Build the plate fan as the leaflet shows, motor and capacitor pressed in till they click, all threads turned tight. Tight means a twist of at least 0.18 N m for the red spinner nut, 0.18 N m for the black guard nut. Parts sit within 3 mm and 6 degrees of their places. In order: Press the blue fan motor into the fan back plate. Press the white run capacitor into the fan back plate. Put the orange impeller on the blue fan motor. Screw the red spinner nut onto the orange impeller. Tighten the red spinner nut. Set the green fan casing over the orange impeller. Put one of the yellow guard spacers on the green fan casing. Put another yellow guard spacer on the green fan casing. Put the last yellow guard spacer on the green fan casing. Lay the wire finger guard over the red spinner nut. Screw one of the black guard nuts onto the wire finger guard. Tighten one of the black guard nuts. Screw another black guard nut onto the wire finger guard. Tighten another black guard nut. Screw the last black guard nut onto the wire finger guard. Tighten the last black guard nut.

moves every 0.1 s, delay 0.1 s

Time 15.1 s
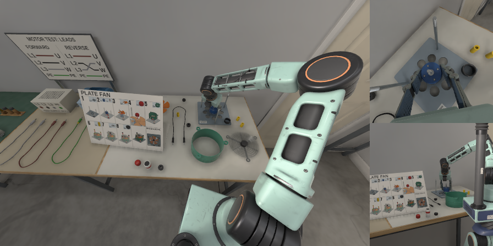C552 R549644397531587539578500438057e581542314

R500501499
R500500500
hold
hold
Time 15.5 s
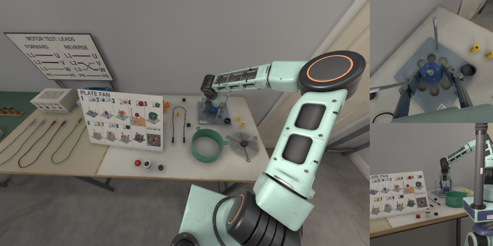C552 R549644396530587538578500438070e581541313

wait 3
R500501499
hold
R500501500
hold
hold
R500480500500500500486
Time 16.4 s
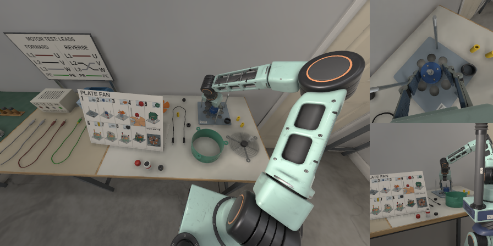C552 R549644396530587538578500438070e581541313

R498460498500499501500e501480483
R489452488500491501500e505474474
R479455477499482501500e508472467
R468464466498476500500e509475465
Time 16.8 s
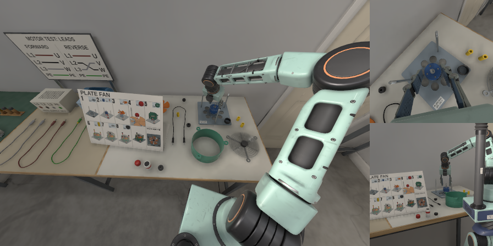C552 R547630394527588540582501442056e581534306

R460475459498472501500e510481467
R457485457498469501500e513488471
R458491457497468501500e516497479
R459496458497467500500e519504486
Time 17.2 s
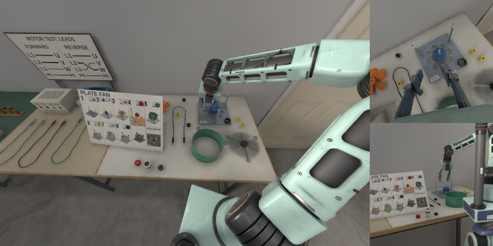C552 R531618377509589545598500480056e586525291

R460498459497467500500e519510493
R461500460497468500500e519515500
R461502461497468500500e516519506
R462504461497468500500
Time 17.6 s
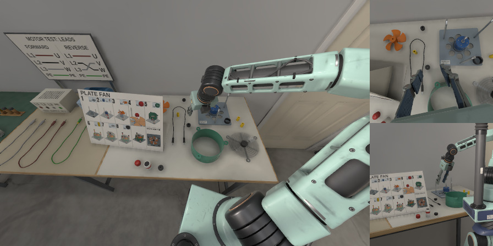C552 R513617359489590541596499528056e593528287

R461505460497467500500
R462506460497468499500
R461507459497469499500
R459509457497468499500
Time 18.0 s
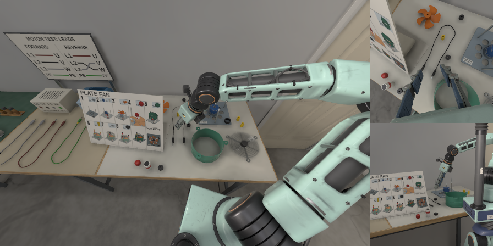C552 R496618342473592529572499570056e596535293

R457510455498468498500
R457512455499471498500e471512536
R456515453499473499500
R458518455499480500500
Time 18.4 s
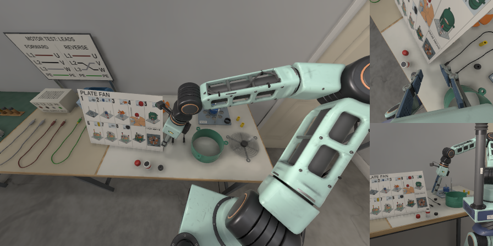C552 R478623322467594512533499594056e587540307

R461520459499488500500
R472519469499495500500
R483517481
R493510492
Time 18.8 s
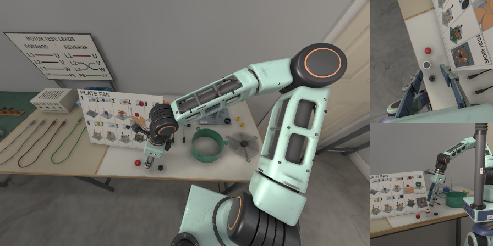C552 R462631305466594504512500599056e568539317

R498503498
hold
hold
hold
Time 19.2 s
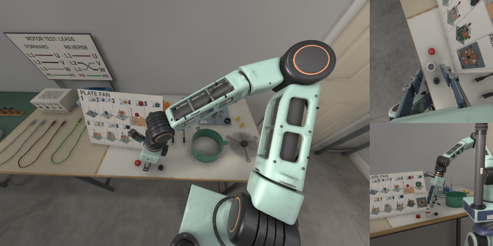C552 R459634303466594504512500599056e564538318

hold
R493513501
R487526501e476507512
R488527501e477508511
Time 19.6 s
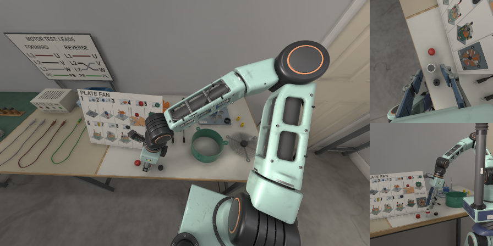C552 R457638303466594504512501599056e562539319

R494519500501500500500e485506508
R498510500e492504504
Re497501501
R500500500500500500500
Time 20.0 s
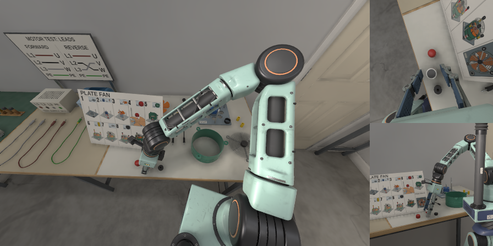C552 R455645303466594504512500599056e555542323

R500500500500500500460
hold
hold
hold
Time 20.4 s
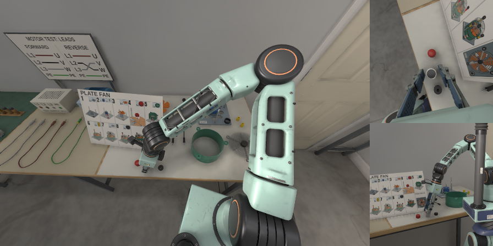C552 R455645303466594504512500599038e555542323

hold
hold
hold
hold
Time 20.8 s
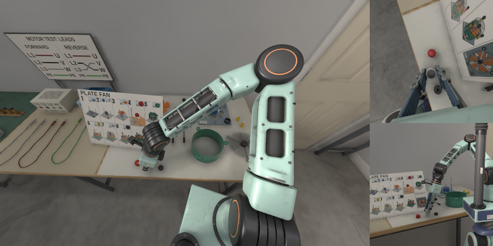C552 R455645303466594504512500599028e555542323

R503482500500501500500
R508465501500504500500
R522458502500509500500
R535458505500513500500e548485471
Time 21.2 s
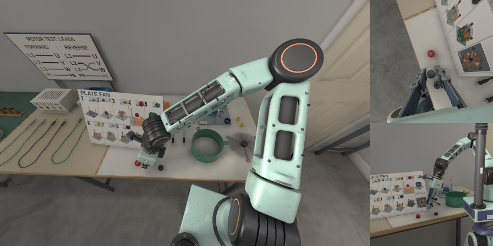C552 R457635303466594506517500599028e559538320

R547463509500516500500
R552471512499518499500
R554478515499521499500
R555482518499522499500
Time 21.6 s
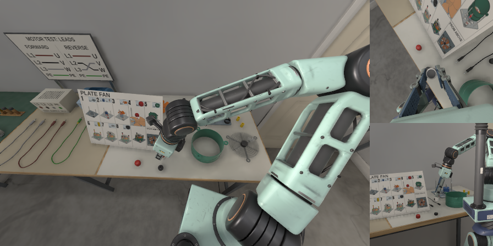C552 R478620308468594514541500591028e582534305

R555485522500522499500
R555488525500524499500
R555491527500525499500
R554493529500525499500
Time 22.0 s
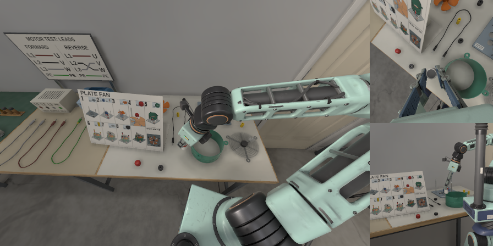C552 R502614317475594524569500572028e603537286

R553496532500525499500
R552498535500525499500
R551500537500524499500
R550502538500524500500
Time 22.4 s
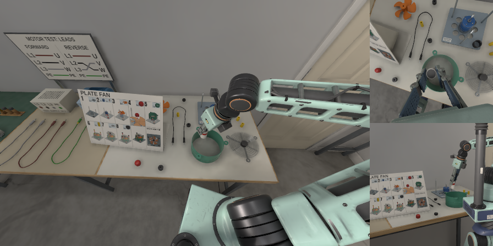C552 R525612332485594530590501543028e613540271

R549504540501524500500
R547506541501523499500
R544509542500521499500
R543513544501520499500
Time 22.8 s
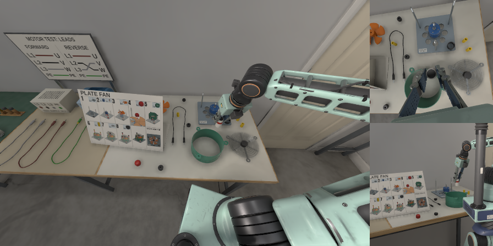C552 R546615349496594533600501510028e613539266

R541517545501518499500e497504519
R538521544501515499500e499510524
R532529541501510500500e501515525
R526534535501505500500e503519523
